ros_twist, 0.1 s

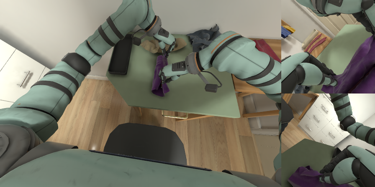R 395 -51 850, 0 13 -99, 4 99 13, 0, tips 11 32 106, 17 40 105, 3 39 106. L 528 -51 859, -1 -15 -99, 5 99 -15, 0, tips 14 -35 106, 19 -45 106, 3 -39 105. Base. Camera 208 9 1203, 33 8 -94, 13 -99 -4

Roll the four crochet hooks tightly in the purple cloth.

right_twist: {linear: {x: 0.000, y: 0.079, z: -0.017}, angular: {x: -0.21, y: 0.04, z: -0.01}}
right_gripper: {position: 0.000}
right_thumb: {thumb_x: 0.000, thumb_y: 0.000, thumb_z: 0.000}
right_index: {index_x: 0.000, index_y: 0.000, index_z: 0.000}
right_middle: {middle_x: 0.000, middle_y: 0.000, middle_z: 0.000}
left_twist: {linear: {x: -0.004, y: 0.079, z: -0.014}, angular: {x: -0.17, y: 0.01, z: 0.04}}
left_gripper: {position: 0.000}
left_thumb: {thumb_x: 0.000, thumb_y: 0.000, thumb_z: 0.000}
left_index: {index_x: 0.000, index_y: 0.000, index_z: 0.000}
left_middle: {middle_x: 0.000, middle_y: 0.000, middle_z: 0.000}
cmd_vel: {linear: {x: 0.000, y: 0.000}, angular: {z: 0.00}}
